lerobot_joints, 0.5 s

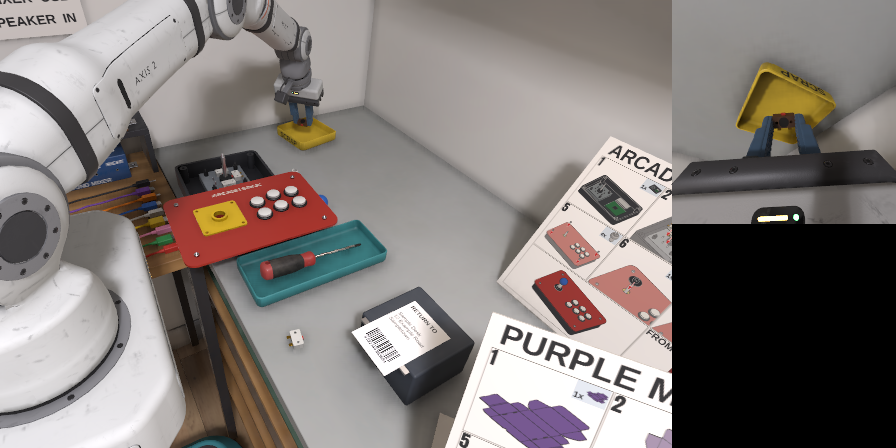R joints -46 73 47 0 41 0, 622 581 64, 23 24 -94, -72 69 0, 27. Torso joints 570. Base. Camera 182 -346 554, 40 66 -63, 88 -48 6
{"j1.pos": -45.9, "j2.pos": 72.6, "j3.pos": 46.9, "j4.pos": 0.2, "j5.pos": 41.0, "j6.pos": -0.2, "grip.pos": 24, "t1.pos": 570.2, "forward.pos": 0.0, "left.pos": 0.0, "turn_left.pos": 0.0}

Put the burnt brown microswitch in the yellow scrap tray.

{"j1.pos": -45.9, "j2.pos": 76.1, "j3.pos": 45.3, "j4.pos": 0.2, "j5.pos": 39.1, "j6.pos": -0.3, "grip.pos": 0, "t1.pos": 570.2, "forward.pos": 0.2, "left.pos": 0.0, "turn_left.pos": 0.0}
